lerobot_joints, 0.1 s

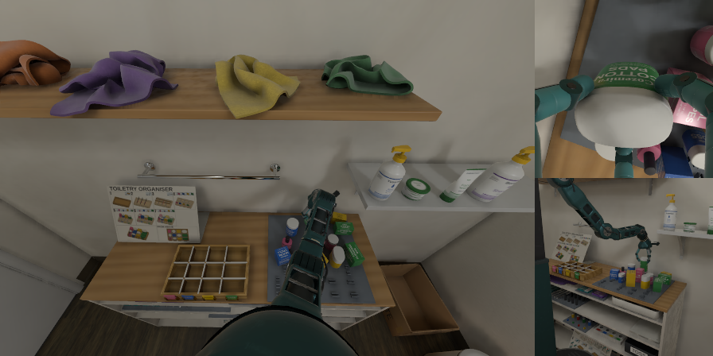R joints 16 36 61 12 -52 161, 655 -144 146, 12 -3 -99, -99 1 -12, 64, tips 0 -39 152, 35 20 152, -37 21 152. Torso joints 765. Base. Head 8 44. Camera 112 11 884, 71 10 -69, 14 -99 0
{"j1.pos": 15.8, "j2.pos": 36.4, "j3.pos": 61.3, "j4.pos": 12.0, "j5.pos": -52.1, "j6.pos": 161.1, "grip.pos": 44, "thumb_x.pos": 0.0, "thumb_y.pos": -39.4, "thumb_z.pos": 152.0, "index_x.pos": 34.5, "index_y.pos": 19.9, "index_z.pos": 151.8, "middle_x.pos": -36.7, "middle_y.pos": 21.2, "middle_z.pos": 152.3, "t1.pos": 765.3, "forward.pos": 0.0, "left.pos": 0.0, "turn_left.pos": 0.0, "pan.pos": 8.0, "tilt.pos": 43.9}

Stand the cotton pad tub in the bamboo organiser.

{"j1.pos": 14.7, "j2.pos": 34.4, "j3.pos": 72.8, "j4.pos": 14.1, "j5.pos": -62.7, "j6.pos": 159.4, "grip.pos": 34, "thumb_x.pos": 0.0, "thumb_y.pos": -28.2, "thumb_z.pos": 149.4, "index_x.pos": 20.0, "index_y.pos": 11.4, "index_z.pos": 147.5, "middle_x.pos": -19.6, "middle_y.pos": 10.7, "middle_z.pos": 147.6, "t1.pos": 765.3, "forward.pos": 0.0, "left.pos": 0.0, "turn_left.pos": 0.0, "pan.pos": 8.0, "tilt.pos": 43.9}
